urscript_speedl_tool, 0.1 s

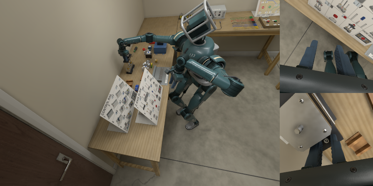R -298 902 1229, 1 100 0, 81 -1 -59, 17. L 107 752 670, -30 95 -5, -17 0 99, 35. Base. Camera 1912, -12 76 63, 99 16 0

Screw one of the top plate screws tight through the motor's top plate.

speedl(in_tool([0.001, 0.003, -0.045, 0.00, 0.00, 0.00]), a=5) # right
rq_move(199) # right
speedl(in_tool([0.000, 0.000, 0.000, 0.00, 0.00, 0.00]), a=5) # left
rq_move(174) # left
set_base([0.000, 0.000, 0.00])
